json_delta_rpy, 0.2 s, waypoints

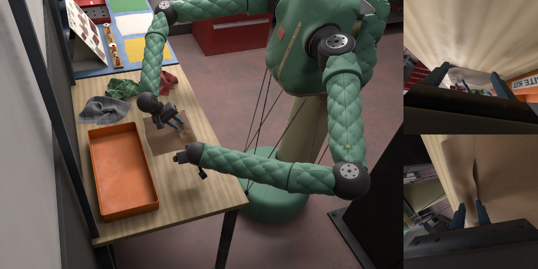R 658 64 883, -64 0 -77, 77 0 -64, 25. L 677 275 898, -1 -62 -78, 100 0 -1, 96. Base. Camera 966 1176 2011, -25 -65 -72, -95 31 5

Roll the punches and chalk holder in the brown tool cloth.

{"right": {"position": {"x": 0.0, "y": 0.1, "z": -0.1}}, "left": {"position": {"x": -0.7, "y": 0.0, "z": 0.7}, "grip": 1.00}}
